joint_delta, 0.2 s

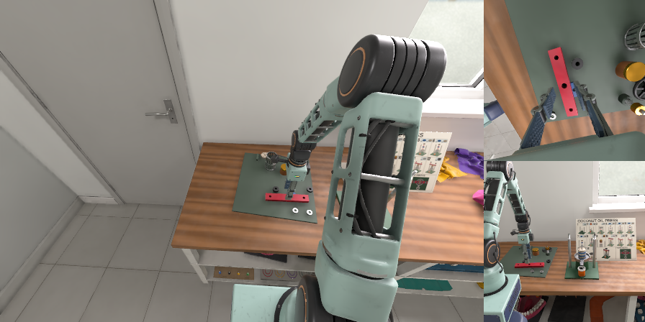R joints 10 37 7 112 -8 31 -86, 484 -36 78, 0 0 -100, 100 -3 0, 46. Torso joints 399. Base. Camera 1 139 737, 70 4 -71, 6 -100 0

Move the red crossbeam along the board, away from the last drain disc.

R500507499501498492500500 B500500500
